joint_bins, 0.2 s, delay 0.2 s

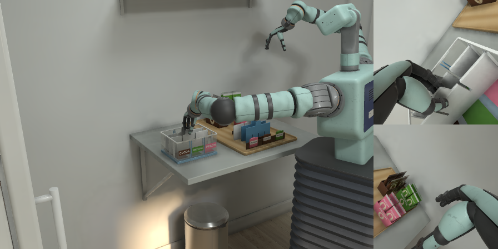R joints 122 85 -80 106 -118 102 -159, 480 -264 416, 0 0 -100, 100 -7 0, 81, tips 13 -10 103, 18 89 104, 3 90 105. L joints 70 65 -67 93 75 -52 44, 612 245 108, 12 4 -99, -92 37 -10, 11, tips 12 -27 104, 20 -51 105, 6 -51 106. Torso joints 262. Base. Camera -437 1459 701, 62 -71 -33, -76 -65 -2

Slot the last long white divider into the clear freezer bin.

128 128 128 128 128 128 128 255 128 128 128 128 128 128 128 128 128 130 129 128 129 130 125 129 44 128 128 128 128 128 128 128 128 128 128 128 128 128
